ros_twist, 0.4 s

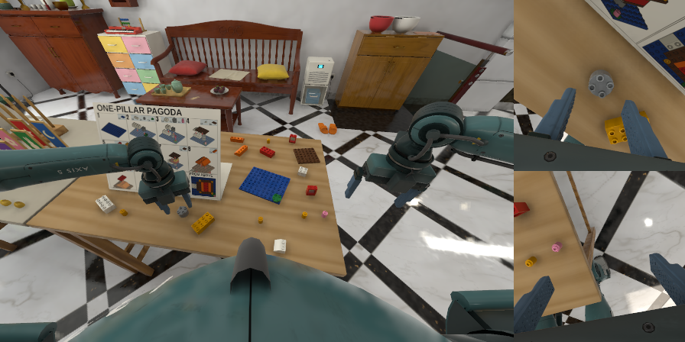R 358 -307 145, 0 0 -100, -26 -97 0, 110. L 400 230 57, 0 -1 -100, 32 -95 1, 54. Base. Head -1 46. Camera 110 -2 507, 69 -2 -72, -3 -100 0

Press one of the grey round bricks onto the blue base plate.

right_twist: {linear: {x: 0.000, y: 0.000, z: 0.000}, angular: {x: 0.00, y: 0.00, z: 0.00}}
right_gripper: {position: 0.110}
left_twist: {linear: {x: 0.014, y: 0.004, z: -0.025}, angular: {x: 0.00, y: 0.00, z: 0.00}}
left_gripper: {position: 0.054}
cmd_vel: {linear: {x: 0.000, y: 0.000}, angular: {z: 0.000}}
head: {pan: 0.00, tilt: 0.00}
